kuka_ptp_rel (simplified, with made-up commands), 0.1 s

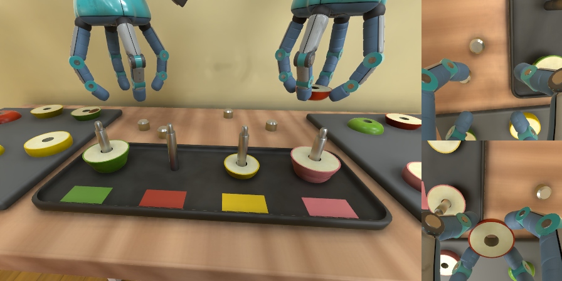R joints 105 53 -92 114 106 -75 126, 399 -141 97, -1 0 -100, 67 -74 -1, 39, tips 0 -26 123, 25 0 123, 0 26 123, -26 0 123. L joints 102 45 -89 102 -75 76 -71, 438 104 90, 0 -2 -100, -82 -57 1, 60, tips 0 37 123, 37 0 123, 0 -36 123, -36 0 123. Torso joints 389. Base. Head -2 30. Camera 168 -3 155, 86 -3 -50, -3 -100 0

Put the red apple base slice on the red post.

R: PTP_REL {A1 0.65, A2 -2.88, A3 0.59, A4 -0.90, A5 0.31, A6 -0.08, A7 2.14}
R: GRIP(24.1)
L: PTP_REL {A1 -1.28, A2 2.80, A3 -0.18, A4 -0.21, A5 -0.52, A6 -0.02, A7 -2.55}
L: GRIP(59.8)
